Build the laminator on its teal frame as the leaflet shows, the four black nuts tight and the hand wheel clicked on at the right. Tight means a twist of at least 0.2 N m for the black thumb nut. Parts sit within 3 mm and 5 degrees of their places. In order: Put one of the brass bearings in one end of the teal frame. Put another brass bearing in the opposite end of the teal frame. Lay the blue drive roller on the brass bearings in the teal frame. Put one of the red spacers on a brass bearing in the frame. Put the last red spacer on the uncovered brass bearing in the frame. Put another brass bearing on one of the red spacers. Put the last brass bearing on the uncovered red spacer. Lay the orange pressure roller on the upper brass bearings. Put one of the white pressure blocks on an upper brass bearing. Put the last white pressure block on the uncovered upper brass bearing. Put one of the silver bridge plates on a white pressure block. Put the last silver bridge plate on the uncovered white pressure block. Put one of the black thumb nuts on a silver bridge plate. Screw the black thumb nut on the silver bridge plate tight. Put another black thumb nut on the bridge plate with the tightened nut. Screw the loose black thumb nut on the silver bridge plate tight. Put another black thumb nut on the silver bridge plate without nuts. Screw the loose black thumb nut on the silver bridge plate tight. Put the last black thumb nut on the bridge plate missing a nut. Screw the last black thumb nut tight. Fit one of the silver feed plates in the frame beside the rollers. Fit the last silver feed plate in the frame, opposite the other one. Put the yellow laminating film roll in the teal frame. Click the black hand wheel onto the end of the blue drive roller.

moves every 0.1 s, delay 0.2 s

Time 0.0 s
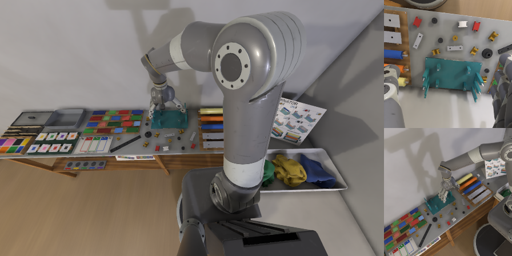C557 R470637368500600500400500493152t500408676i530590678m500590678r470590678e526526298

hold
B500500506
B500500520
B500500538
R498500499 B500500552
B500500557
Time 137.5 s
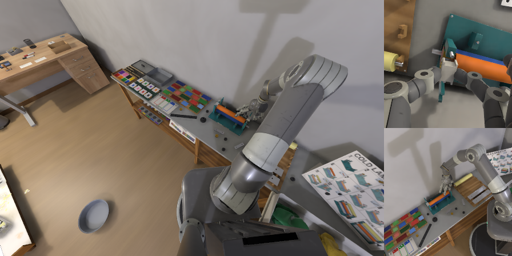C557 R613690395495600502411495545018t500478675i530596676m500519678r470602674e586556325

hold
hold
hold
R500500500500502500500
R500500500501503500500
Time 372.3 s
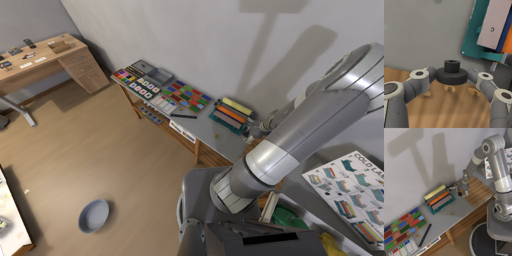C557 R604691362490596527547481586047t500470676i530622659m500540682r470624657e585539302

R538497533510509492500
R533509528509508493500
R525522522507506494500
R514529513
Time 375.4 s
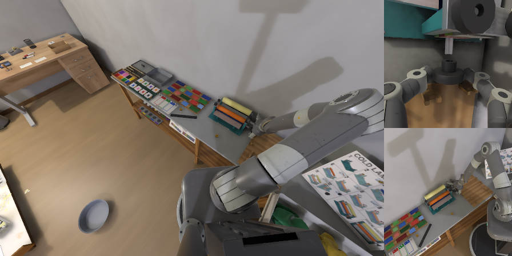C557 R625714383511589545558458570047t500465677i530620661m500535682r470624657e613566304

R497500503
R497500502
R497500502
R497499502
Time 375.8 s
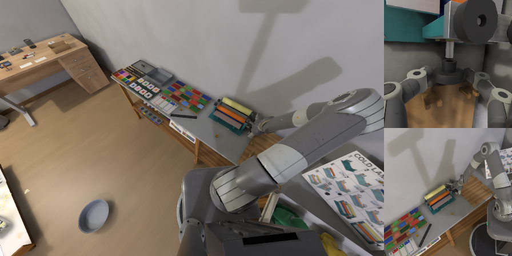C557 R624714384511589545558458570047t500465677i530620661m500535682r470624657e613566305

R497500503
R496500503
R495500503
R495499504
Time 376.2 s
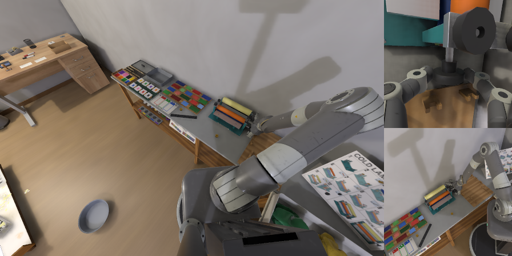C557 R622714385511589545558458570047t500465677i530620661m500535682r470624657e612566306

R495500504
R496500503
R496500503
R496500503
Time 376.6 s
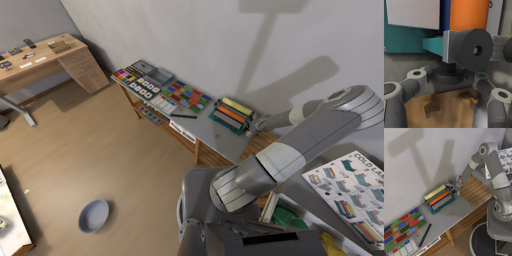C557 R621714386511589545558458570047t500465677i530620661m500535682r470624657e611566308

R496500503
R496500503
R496500503500500500500
R496501503
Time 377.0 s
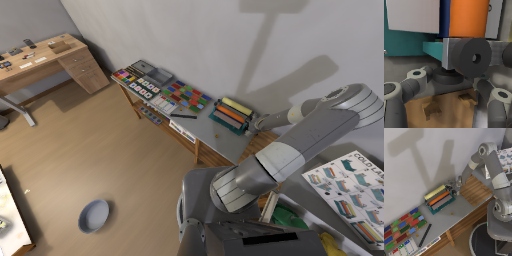C557 R620714387512589544558458570047t500465677i530620661m500535682r470624657e610566309

hold
R496500503
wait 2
R497501502
R498501501
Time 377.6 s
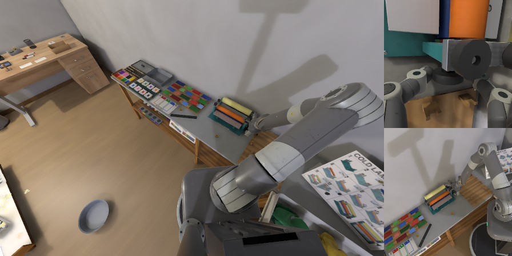C557 R620714387512589544558458570047t500465677i530620661m500535682r470624657e609566309

R499500501
R500501500
R501501499
R502500499
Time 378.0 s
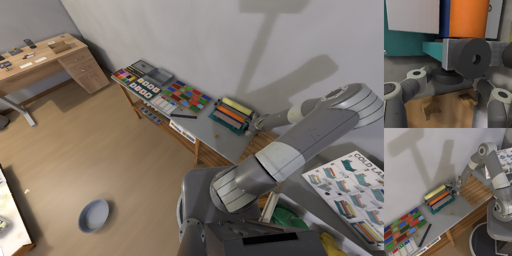C557 R620714387512589544558458570047t500465677i530620661m500535682r470624657e610566309

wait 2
Rt500505499i500501499m500490498
R502501498t500501500i500501500m500499500
R501501499t500498500m500501500
Rt500497500i500501499m500502500
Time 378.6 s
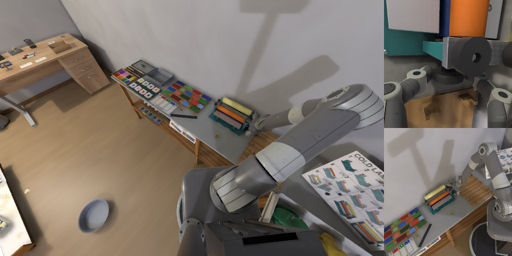C557 R620714387511589545558458570048t500464677i530620661m500535682r470624657e611566308

R501500500t500496500i500500501m500503499
Rt500493500i500501499m500509498
Rt500489499i500502498m500510497
Rt500493499i500504496m500505497
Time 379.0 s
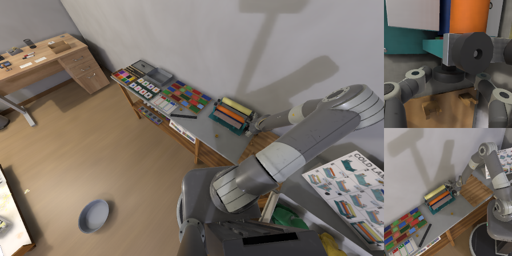C557 R621714386511589544558458570054t500461677i530621660m500538682r470624657e611566308

Rt500498499i500505496m500500498
Rm500498499
Ri500505496
Ri500504496m500499500
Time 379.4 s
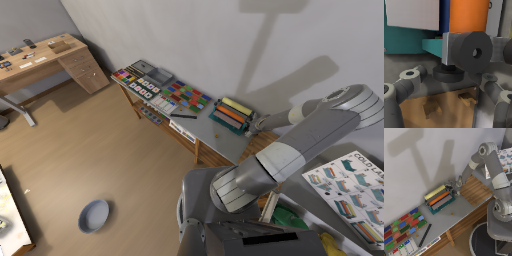C557 R621714386511589544558458570067t500454676i530620661m500544678r470624657e611566308

Rm500499500
hold
hold
R499496498
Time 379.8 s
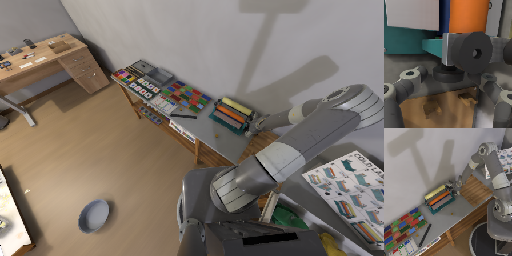C557 R621714386511589544558458570065t500455676i530624657m500543678r470624657e611566308

R498491495
R498485492
R498479490
R497473487
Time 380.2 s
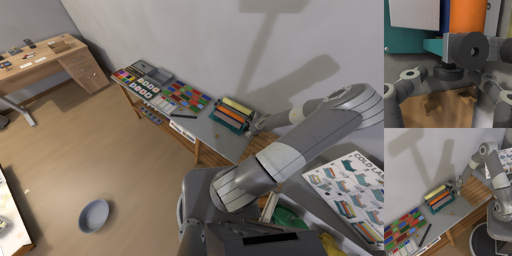C557 R620711385511589544558458570065t500455676i530625657m500543678r470624657e609562306

R497468487
R497467490
R498469494
R499475498
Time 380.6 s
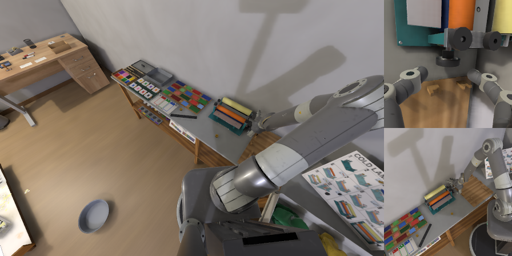C557 R619699380512589545558457569065t500455676i530625657m500543678r470624657e601550300

R500481500
R500490500
hold
hold
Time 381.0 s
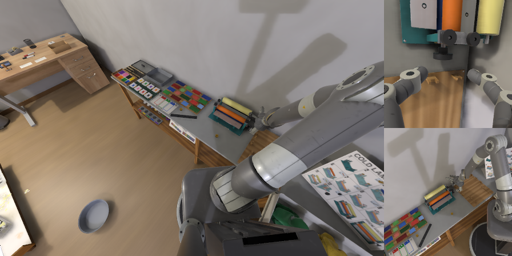C557 R618688379512589545558457570065t500455676i530625657m500543678r470624657e594543298

hold
hold
hold
hold
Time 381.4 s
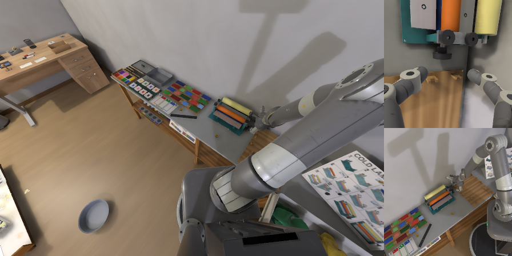C557 R618688379511589544558458570065t500455676i530625657m500543678r470624657e594543298

hold
hold
hold
hold
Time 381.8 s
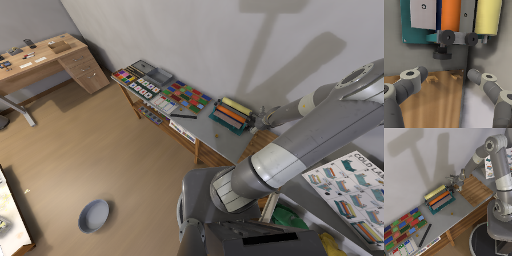C557 R618688379511589544558458570065t500455676i530625657m500543678r470624657e594543298

hold
hold
hold
hold
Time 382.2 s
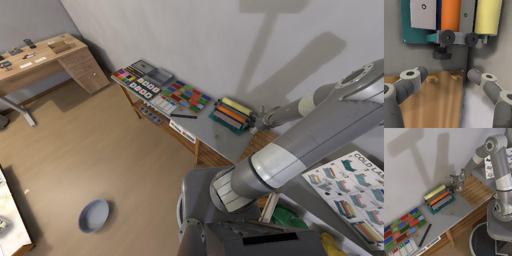C557 R618688379511589544558458570065t500455676i530625657m500543678r470624657e594543298

done
